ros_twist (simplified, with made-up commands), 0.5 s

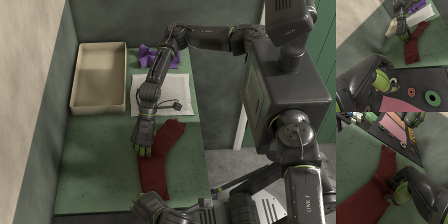R 438 -1 878, 1 0 -100, 26 97 1, 25, tips 15 16 124, 21 58 125, 4 54 126, -12 48 122, -27 49 109. L 427 299 982, 8 -15 -99, -50 85 -17, 50, tips 15 -14 125, 21 -79 126, 4 -80 126, -12 -80 122, -28 -81 110. Base. Camera 415 799 1959, -4 -67 -74, -100 6 0

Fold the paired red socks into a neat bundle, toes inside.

right_twist: {linear: {x: 0.000, y: 0.008, z: 0.089}, angular: {x: 0.00, y: 0.00, z: -0.03}}
right_gripper: {position: 0.000}
right_thumb: {thumb_x: 0.010, thumb_y: 0.096, thumb_z: -0.032}
right_index: {index_x: -0.003, index_y: -0.046, index_z: -0.019}
right_middle: {middle_x: 0.002, middle_y: -0.021, middle_z: -0.012}
right_ring: {ring_x: 0.000, ring_y: -0.001, ring_z: 0.000}
right_little: {little_x: 0.000, little_y: 0.000, little_z: 0.000}
left_twist: {linear: {x: 0.000, y: -0.001, z: 0.000}, angular: {x: 0.00, y: 0.00, z: 0.00}}
left_gripper: {position: 0.050}
left_thumb: {thumb_x: 0.000, thumb_y: 0.000, thumb_z: 0.000}
left_index: {index_x: 0.000, index_y: 0.000, index_z: 0.000}
left_middle: {middle_x: 0.000, middle_y: 0.000, middle_z: 0.000}
left_ring: {ring_x: 0.000, ring_y: 0.000, ring_z: 0.000}
left_little: {little_x: 0.000, little_y: 0.000, little_z: 0.000}
cmd_vel: {linear: {x: 0.000, y: 0.000}, angular: {z: 0.000}}
